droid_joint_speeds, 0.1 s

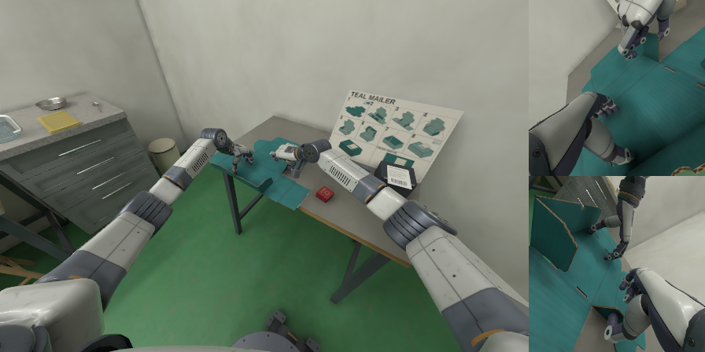R joints 64 16 -64 63 65 -41 -31, 734 -5 842, 40 4 -92, 43 87 23, 31, tips 16 16 107, 16 79 107, 6 44 75, -9 40 66, -21 39 60. L joints 57 21 -39 58 55 -65 -19, 729 172 816, 1 0 -100, -81 58 -1, 78, tips 15 2 124, 21 -90 125, 4 -92 125, -13 -92 122, -28 -93 108. Torso joints 624. Base. Head 6 44. Camera 126 7 1341, 72 8 -69, 11 -99 0

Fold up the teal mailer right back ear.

[-0.03, -0.53, -0.06, -0.75, -0.16, 0.84, -0.61, 0.68, 0.000, 0.000, 0.000, 0.000, 0.000, 0.000, 0.000, 0.000, 0.000, 0.000, 0.000, 0.000, 0.000, 0.000, 0.000, 0.00, 0.00, 0.00, 0.00, 0.00, 0.00, 0.00, 0.23, 0.000, 0.000, 0.000, 0.000, 0.000, 0.000, 0.000, 0.000, 0.000, 0.000, 0.000, 0.000, 0.000, 0.000, 0.000, 0.000, 0.000, 0.000, 0.00, 0.00, 0.00]
